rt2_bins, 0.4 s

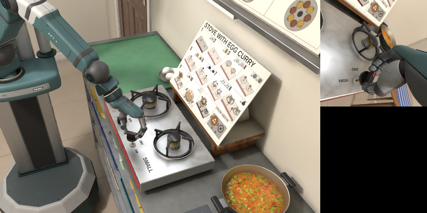R 581 382 127, 15 -12 -98, 65 76 1, 30, tips 15 25 124, 21 70 125, 4 70 125. Base. Camera 1350 174 887, -72 29 -63, 37 93 0

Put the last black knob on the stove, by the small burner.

0 127 129 120 128 130 126 213 128 128 128 128 128 128 128 128 128 128 128 128
